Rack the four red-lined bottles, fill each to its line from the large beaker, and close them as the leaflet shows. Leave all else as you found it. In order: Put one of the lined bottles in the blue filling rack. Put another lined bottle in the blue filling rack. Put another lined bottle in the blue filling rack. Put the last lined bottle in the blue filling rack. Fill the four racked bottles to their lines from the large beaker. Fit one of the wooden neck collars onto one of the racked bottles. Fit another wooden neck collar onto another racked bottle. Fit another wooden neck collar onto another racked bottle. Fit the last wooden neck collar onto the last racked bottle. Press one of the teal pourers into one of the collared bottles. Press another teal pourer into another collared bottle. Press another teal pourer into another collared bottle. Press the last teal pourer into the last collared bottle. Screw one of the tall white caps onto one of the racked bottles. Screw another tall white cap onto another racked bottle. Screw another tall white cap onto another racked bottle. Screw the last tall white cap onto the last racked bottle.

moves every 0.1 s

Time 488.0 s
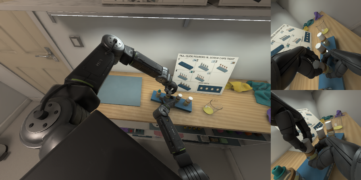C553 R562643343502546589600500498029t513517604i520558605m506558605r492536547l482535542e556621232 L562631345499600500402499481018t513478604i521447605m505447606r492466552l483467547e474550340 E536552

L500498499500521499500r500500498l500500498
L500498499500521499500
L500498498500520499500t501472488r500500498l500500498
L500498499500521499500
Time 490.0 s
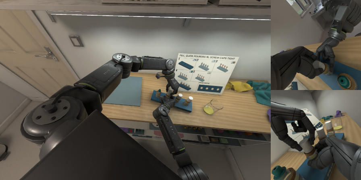C553 R562643343503546589600500497029t515516605i520558605m505557604r492536547l482535542e555621232 L562630345500600499437501578018t516478604i518446605m504448605r491464547l482465543e484566336 E536552

L499498499501510500500t493471488i499517493m501516491
L500498499501508500500
L499498499500508500500t491472488m499516492
R500499499500500500500t499532489i499488497 L499499498500500500500t491470488i498515494m495515493
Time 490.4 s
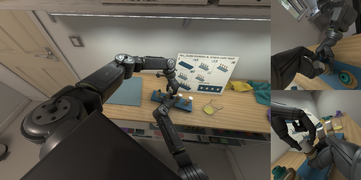C553 R562643343503546589600500497029t515515605i520558604m505557604r492536547l482535542e555621232 L562630345500600500443501582020t516479604i519447605m509447605r491464547l482465543e487567335 E536552

hold
Lm499517491
R499499498
Rt498531489i499486496 L500499499
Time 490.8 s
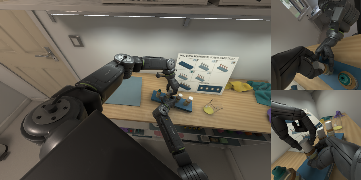C553 R562643343504546589600500496029t515516605i520558605m505557604r492536547l482535542e555621232 L562630344501600500441501581019t513479604i519448605m506447605r491464547l482465543e486567335 E536552

Rt498528491i499488497m500489497 Lt498474491i499513496m499515493
Rt498513497i499494499m500495499 L500498499t497488497i500506498m499507497
R499498497t500499500i499500500m499500500e506499500 Lt499500500i500499500m499500500
R499498496i500501500m500501500e507499500 L499496498t499501500m500499500
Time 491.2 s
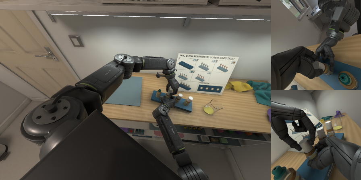C553 R562643343503546589600500496032t515514605i520560605m504558604r492536547l482535542e555621232 L562630345501600500441501581022t515481605i520446605m505446606r491464547l482465543e486567335 E536552

R500497495t500499500i500502500m500501500 L500495498t498501500i499498500m501498500
R500495491t500499500i500502500m500502500 L500490498t499501500i499498500m501498500
R499492485t500497500i500503500m500504500 L500484498t499503500i499496500m500496500
R497487473t499493499i500509500m500510500r500499504l501498502 L495474501t499507499i500491500m500489499r500502502l500501503
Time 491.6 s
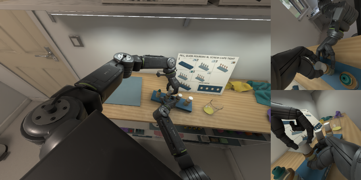C553 R562641340503546589600500497038t515512605i520563605m504561604r492536547l482535542e557621230 L562627345501600500442501581028t513483605i519443605m506443606r491464547l482465543e486566335 E536552

R495482461i500507500r500499503l500499504 L488466504t499506499i501491500r500501503
R483482455t498497500m501506501r500498505l500499503e502511464 L474468510t500503500m500494500r500502506l500502505e474482511
R468486454501500500500r500500503l500499505e489511465 L458477518l500500503e463485512
R458491476501499500500t499501500r500501503e477507484 L445488524r500500502l500500502e456490511
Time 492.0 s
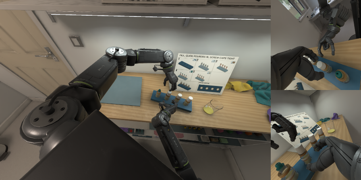C553 R556637328502546589600500497049t513508605i520569605m505569605r492535552l482533548e557625220 L554619349501600500442500581041t513488604i520435605m506434605r492466553l481467548e478560339 E536552

R456496506r500500502e473500512 L439494528t500499500r500500502l501500501
R464502534t500501500e485490541 L437498530
R476509549l500500501e500480559 L438500530l500500501
R488513550r500499501e508476560 L443500527r500500501l500500501
